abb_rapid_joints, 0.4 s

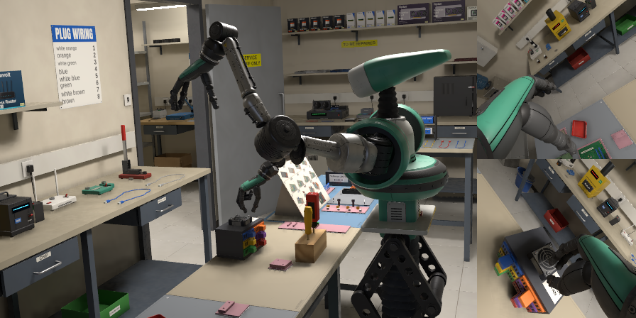R joints 68 56 -79 93 66 -43 17, 568 -217 170, 6 3 -100, 91 41 7, 15, tips 14 31 125, 24 62 126, 6 62 125, -10 40 66, -22 39 59. L joints 105 48 -45 78 68 -113 19, 482 331 624, 0 0 -100, -100 1 0, 96, tips 15 12 123, 21 -106 124, 4 -106 125, -13 -107 122, -28 -104 102. Torso joints 406. Base. Camera -283 1816 763, 39 -90 -18, -92 -39 -6
T_ROB_R: MoveAbsJ [68.1,56.1,-79.0,92.6,66.1,-43.1,17.3], vmax, fine, tool0;
T_ROB_R: g_MoveTo 15.5;
T_ROB_R: Set_thumb [14.5,31.3,124.6];
T_ROB_R: Set_index [23.8,61.9,125.8];
T_ROB_R: Set_middle [6.1,61.7,125.4];
T_ROB_R: Set_ring [-9.5,40.1,65.9];
T_ROB_R: Set_little [-21.6,39.1,59.0];
T_ROB_L: MoveAbsJ [105.3,47.8,-44.8,77.7,68.4,-113.1,19.4], vmax, fine, tool0;
T_ROB_L: g_MoveTo 96.0;
T_ROB_L: Set_thumb [15.1,12.0,123.1];
T_ROB_L: Set_index [21.1,-105.7,124.2];
T_ROB_L: Set_middle [4.0,-106.2,125.3];
T_ROB_L: Set_ring [-12.5,-106.9,121.6];
T_ROB_L: Set_little [-28.1,-104.4,102.2];
Set_torso [405.5];
Set_base [0.0,0.0,0.0];

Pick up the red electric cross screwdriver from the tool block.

T_ROB_R: MoveAbsJ [68.6,56.3,-78.7,92.9,66.7,-43.8,17.0], vmax, fine, tool0;
T_ROB_R: g_MoveTo 15.7;
T_ROB_R: Set_thumb [14.5,31.4,124.6];
T_ROB_R: Set_index [23.9,62.4,125.9];
T_ROB_R: Set_middle [6.2,61.5,125.4];
T_ROB_R: Set_ring [-9.5,40.1,66.1];
T_ROB_R: Set_little [-21.4,39.1,59.0];
Set_base [0.0,-0.2,0.0];
